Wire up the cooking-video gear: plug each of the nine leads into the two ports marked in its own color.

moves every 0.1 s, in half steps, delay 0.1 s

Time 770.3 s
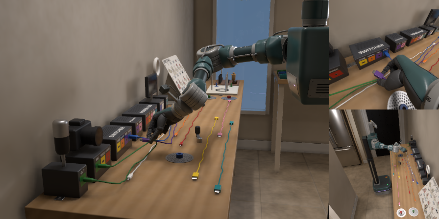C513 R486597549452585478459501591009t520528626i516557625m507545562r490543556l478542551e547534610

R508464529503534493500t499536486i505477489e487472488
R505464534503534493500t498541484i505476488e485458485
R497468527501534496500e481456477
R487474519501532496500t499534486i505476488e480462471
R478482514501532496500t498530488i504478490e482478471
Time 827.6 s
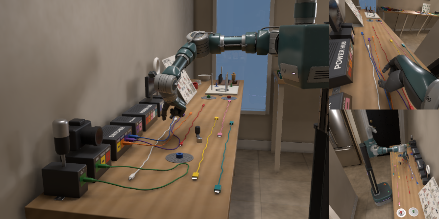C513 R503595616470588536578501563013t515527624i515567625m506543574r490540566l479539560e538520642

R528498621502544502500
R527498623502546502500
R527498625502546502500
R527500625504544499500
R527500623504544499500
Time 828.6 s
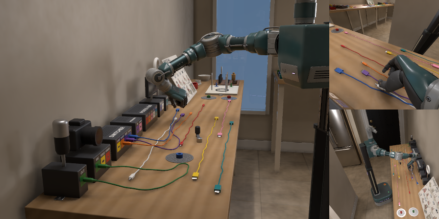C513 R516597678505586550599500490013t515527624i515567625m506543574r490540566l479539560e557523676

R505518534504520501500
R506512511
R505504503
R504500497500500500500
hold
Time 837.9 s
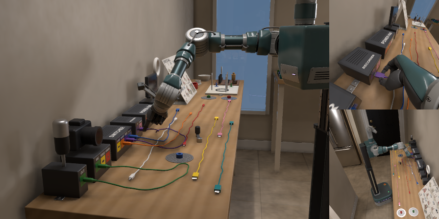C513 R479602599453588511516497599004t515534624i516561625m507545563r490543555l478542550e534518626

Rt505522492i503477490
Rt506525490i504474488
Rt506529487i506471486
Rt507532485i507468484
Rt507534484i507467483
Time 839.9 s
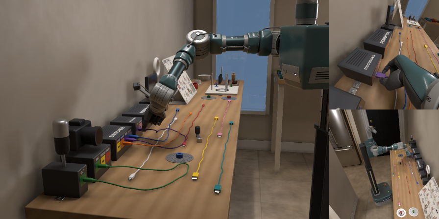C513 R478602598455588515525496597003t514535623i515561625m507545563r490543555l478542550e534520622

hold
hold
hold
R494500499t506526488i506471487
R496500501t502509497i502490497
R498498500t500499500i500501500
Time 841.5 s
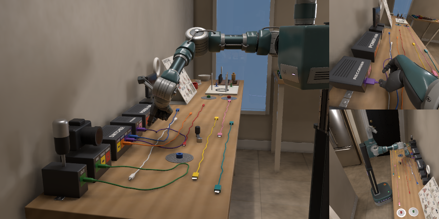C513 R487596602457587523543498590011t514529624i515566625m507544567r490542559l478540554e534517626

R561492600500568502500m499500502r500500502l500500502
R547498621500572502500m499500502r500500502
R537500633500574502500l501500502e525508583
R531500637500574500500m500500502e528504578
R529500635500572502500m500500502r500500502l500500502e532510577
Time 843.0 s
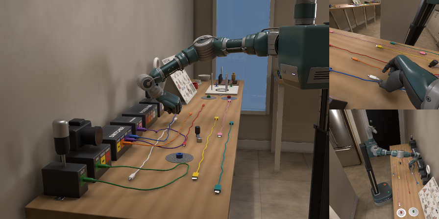C513 R509602666512586550597500477013t515528624i515567625m506543574r490541565l478539559e547526663

hold
R504506511t500503500i500497500
R507514525
R509526535500502500500i500497500
R507532535t501509498i501492498m500500499l501500499
R505528524t500500501i499499500m500500501l501500500
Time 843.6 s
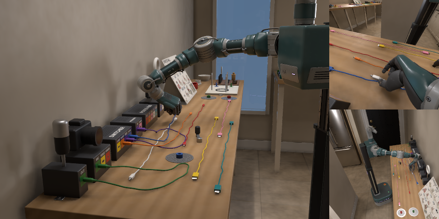C513 R510605670512586550597500477009t515530624i515564625m506543574r490541565l478539559e548528663

R506518509t501505499i501495499m500501500
R514508497500500502500t501513496i502487496m500500498r500500497l500500498
R523502493t500497500i500502501m500500501r500499501l500500501
R519500494m500500501l500500501
R509504496r500500502
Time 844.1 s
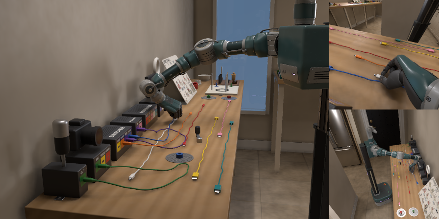C513 R512610673512586550597500476000t516540622i517554623m506543573r490540564l479539558e549530665

R504508497
R502510498
hold
R504502497
Rt499500501
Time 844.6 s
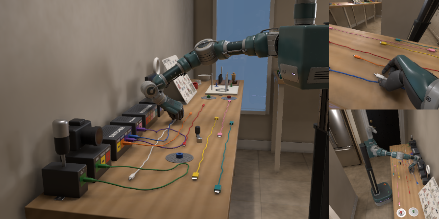C513 R513611673512586550597500476008t516531624i516563625m506544574r490540566l479539560e549530665

hold
Rt498500501
R500502502t498505500i500495500
R496500503t498506500
R494502501t499506500i500495500
R498502500t499506500i501494500
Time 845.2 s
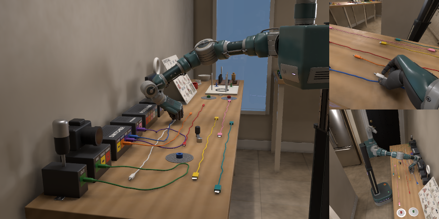C513 R512611673512586550597500476004t516533625i516560626m506544574r490540566l479539560e549530664

Rt499505498i501494498
Rt500511496i502487496m500500497r500500498l500500498
Rt500517494i503481493r500500497
R502500500t501521493i504479493m500500497l501500497
R504492499t502527489i505473488m500500497r500500497
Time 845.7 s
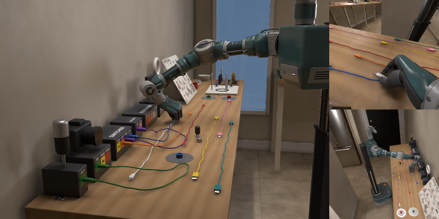C513 R511611673512586550597500476000t516536625i516558626m506544572r490540565l479539558e549531664

R504484499t502528488i504472487m500500497r500500497l501500497
R504474499m500500497
R504472499t503517493i502484492m500500497r500500497l500500498
R502480500t504509497i501492497m500500497l500500498
Rt506510496i502492496m500500497r499501498
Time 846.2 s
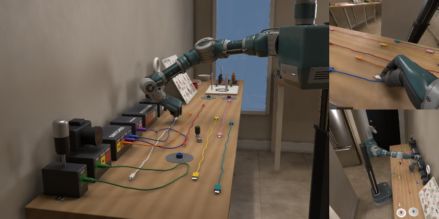C513 R512607673512586550597500476000t511545622i517548623m506544568r491540561l479539555e549529665

R504496497t506512496i502490496l500501499
Rt507513495i502487494l500501499
Rt506514494i501486493r500501499l500501499
Rt506512495i501488494m500500501r500501500
Rt505501499i498497498m500500504r500500502l500500502
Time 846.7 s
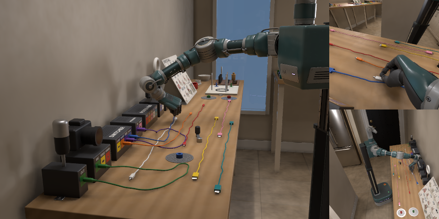C513 R511606673512586550597500476000t511545622i520549624m506544565r490541559l479541553e550528666

Rt504488503i496510502m500500506r500499504l500499504
Rt504483503i497516503m500500506l500499503
Ri498516503m500500506
Ri498509501r500500502l500500502
Ri498503500r500500502
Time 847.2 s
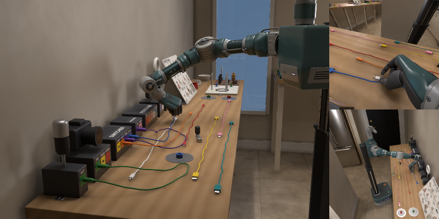C513 R511606673512586550597500476003t514534624i518560625m506544572r490540562l478540556e550528666

Ri498500500r500500502
Rr500500502l501500502
Rr500500502
hold
Rt500501501l500499501
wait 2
R504492499
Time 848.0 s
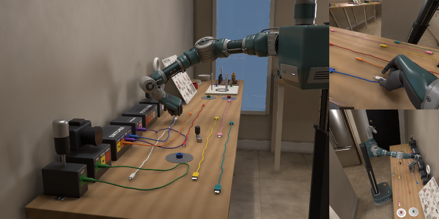C513 R511606673512586550597500476007t515531625i515563626m506544574r490540566l479539560e550528666

R504484497
R500480490
R498480480
R496490470
R495500466
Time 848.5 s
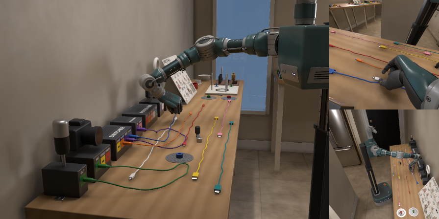C513 R511603672512586550597500476007t515532625i515563626m506544574r490540566l478539560e550526666

R497504476
hold
hold
hold
hold
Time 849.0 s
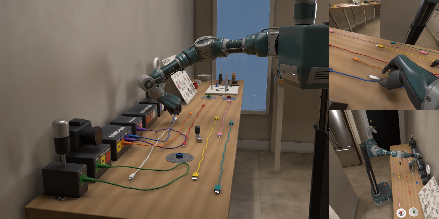C513 R510603668512586550597500476007t515532625i515563626m506544574r490540566l478539560e548527664

R502504508500498500500t500498500i500501500
R502510520500494500500t500495500i500504500
R502518532500492500500
R502524532500490500500
R502526522
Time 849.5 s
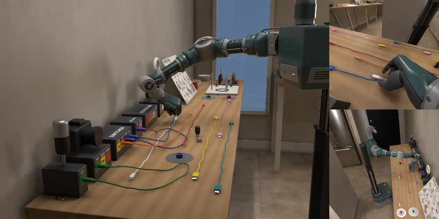C513 R510605671511586550598500479012t515528625i515565626m506544575r490540566l478539560e549528664

R502526508
R502518500
R504512497
R504506497
hold
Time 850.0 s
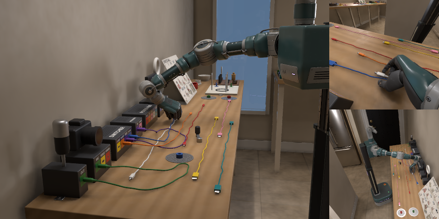C513 R510611674510586550598500482014t515527625i515566626m506544575r490540566l478539560e548531663

hold
hold
R502502500t500500499
hold
hold
R504502499
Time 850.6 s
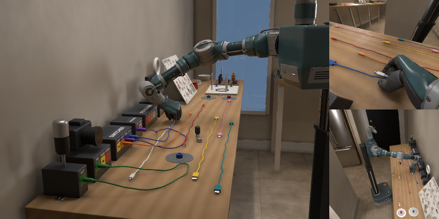C513 R510612674509586550598500482013t515527624i515566625m506544575r490540566l478539560e548531663

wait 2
R504502501t500504501i500495500
R506500501
Ri500495500
Rt499506500i500494500
Rt499507499i500495500
Rt499507499i501494500
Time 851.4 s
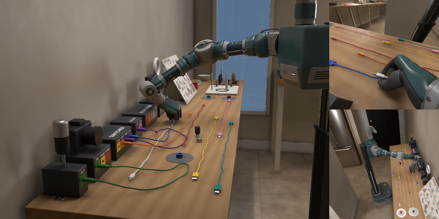C513 R510612674509586550598500482008t516529625i516561626m506544575r490540566l478539560e548531663

Rt499507500i501494500
Rt499503499i500496499
Rt500510497i502490497m500500498r500500499l501501498
R504500501t500518494i503482493m500500497r500500497l501500497
R504492499t502526490i505475489
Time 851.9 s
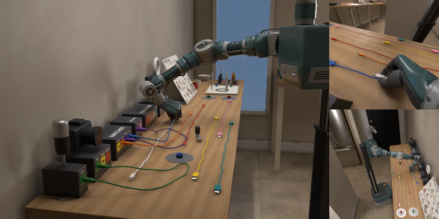C513 R510612674509586550598500482002t516533625i516557626m506544574r490540566l479539560e548531663

R504484499t502529488i505472487m500500497r500500497l501500497
R504472499t502525490i505476489m500500497r500500497
R504468499t501517495i503483494m500500497l501501497
Rt501515496i503486495m500500497r500500497
R502490498m500500497l500500498
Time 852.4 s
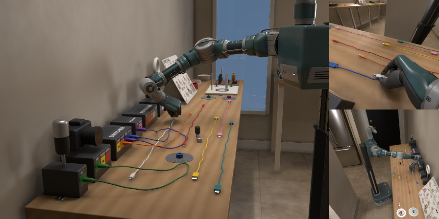C513 R510607675509586550598500482000t515535625i516556626m507544569r490540561l479539555e549529665

R502498498m500500497r500501497l500500498e496496493
Ri501484494m500500497l500500498
hold
R504498497m500500497r499501498l500501499
hold
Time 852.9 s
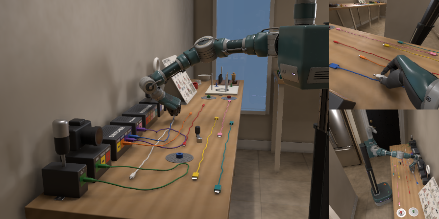C513 R510606675509586550598500482000t515535625i516556626m507544565r491541558l479540552e549527665

R503496495502498500500
R502492491502496500500
R501486485500492500500t502515495i503485495m500501500r500502499l500501499
R500484480500482502500
R503484475502468502500
